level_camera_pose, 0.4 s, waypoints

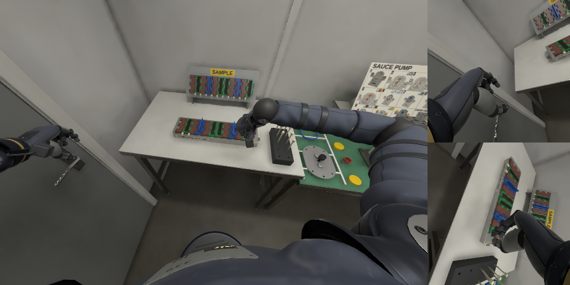R 158 481 414, 48 86 18, -77 31 56, 4, tips 15 36 125, 24 53 126, 6 56 126, -10 41 61, -21 40 55. L -451 377 273, -5 97 25, 19 26 -95, 29, tips 15 -17 125, 15 -77 125, 6 -44 74, -10 -40 66, -22 -39 60. Base. Head -11 52. Camera 663, 0 79 62, 100 0 0
R540620353548586518423531556004t500500500i500500500m500500500r500500500l500500500 L387594318495597525519526405029t500500500i500500500m500500500r500500500l500500500 B500500500 E500500

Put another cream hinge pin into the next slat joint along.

R513630345555559560417544533000t500505498i500498500m500497499r500500501l500499500 L387594318495597525519526405028
